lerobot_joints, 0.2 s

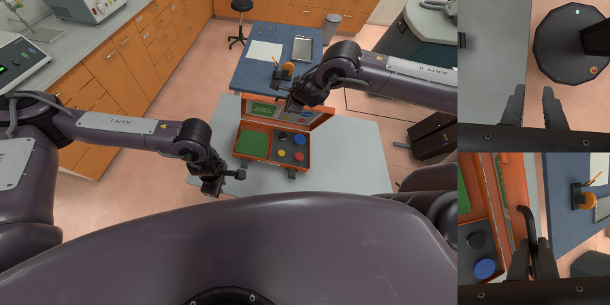R joints 100 70 -103 122 -69 -38 71, 532 -327 1070, 63 -23 -74, 67 -34 67, 10. L joints 84 20 -103 124 -71 -11 77, 271 -13 947, -7 -16 -98, -91 43 -1, 22. Torso joints 806. Base. Head -10 62. Camera 121 -14 1498, 46 -8 -89, -17 -98 0
{"right_j1.pos": 100.2, "right_j2.pos": 70.4, "right_j3.pos": -103.1, "right_j4.pos": 121.9, "right_j5.pos": -69.1, "right_j6.pos": -38.4, "right_j7.pos": 70.8, "right_grip.pos": 9, "left_j1.pos": 84.3, "left_j2.pos": 19.6, "left_j3.pos": -102.6, "left_j4.pos": 124.1, "left_j5.pos": -70.7, "left_j6.pos": -11.2, "left_j7.pos": 76.8, "left_grip.pos": 20, "t1.pos": 806.2, "forward.pos": 0.0, "left.pos": 0.0, "turn_left.pos": 0.0, "pan.pos": -10.0, "tilt.pos": 62.0}

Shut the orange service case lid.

{"right_j1.pos": 101.6, "right_j2.pos": 71.3, "right_j3.pos": -105.7, "right_j4.pos": 128.3, "right_j5.pos": -72.9, "right_j6.pos": -36.5, "right_j7.pos": 78.3, "right_grip.pos": 0, "left_j1.pos": 84.3, "left_j2.pos": 19.6, "left_j3.pos": -102.6, "left_j4.pos": 124.1, "left_j5.pos": -70.7, "left_j6.pos": -11.2, "left_j7.pos": 76.8, "left_grip.pos": 20, "t1.pos": 806.0, "forward.pos": -0.1, "left.pos": 0.0, "turn_left.pos": 0.0, "pan.pos": -10.0, "tilt.pos": 62.0}
